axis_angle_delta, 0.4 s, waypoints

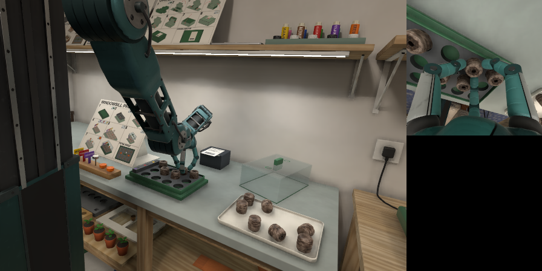R 130 499 55, 0 0 -100, 89 -45 0, 36, tips 0 -27 152, 22 13 152, -23 13 152. Base. Camera 289 -395 421, -9 97 -24, 99 12 7

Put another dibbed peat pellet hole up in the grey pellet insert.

position: 0.2 -0.2 0.7; rotation: -0.02 -0.01 -1.00 0.2; gripper: 4.6; thumb: 0.0 -0.5 0.1; index: 0.6 0.3 0.0; middle: -0.6 0.3 0.1
base: 0.0 0.0 0.0
